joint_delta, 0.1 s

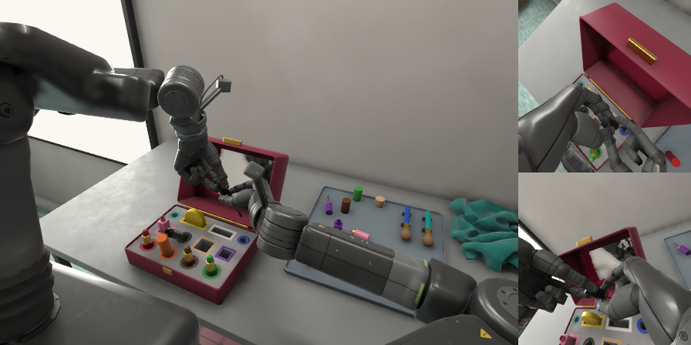R joints 94 50 -82 134 26 -49 142, 493 -3 152, 18 90 -40, 98 -20 0, 6, tips 15 33 124, 15 62 125, 7 45 62, -10 43 56, -22 42 51. L joints 137 23 -103 99 109 -84 145, 496 17 175, -2 -56 -83, -36 -77 53, 13, tips 15 -32 124, 24 -59 125, 7 -60 125, -10 -40 64, -21 -40 57. Torso joints 144. Base. Camera -7 -254 559, 80 29 -53, 34 -94 0

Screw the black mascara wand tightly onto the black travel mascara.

R498497500498497499501500t500499500i500500500r500499500l501499500 L500500500500500500500487t501492498i499504499m500504498r500500497l501500498 B500500500
